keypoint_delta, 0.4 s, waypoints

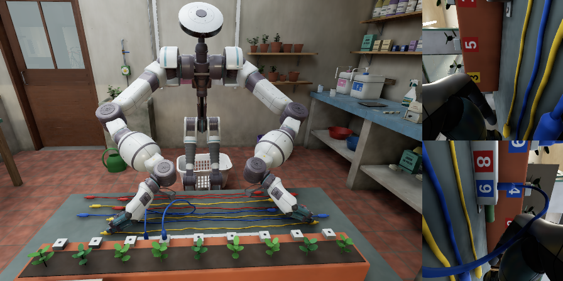R -341 563 576, -84 53 -15, 8 -14 -99, 3, tips 21 41 153, 24 75 154, 8 54 93. L 358 563 625, 85 52 -4, -5 15 99, 2, tips 21 -42 153, 24 -75 155, 9 -54 93. Base. Camera 602, 0 39 92, 100 0 0

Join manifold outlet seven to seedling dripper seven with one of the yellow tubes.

R505526499500500500500500500t500501500i499500500m500500500 L496527498499500505499499496t500500500i500501500m500500500 B500500500
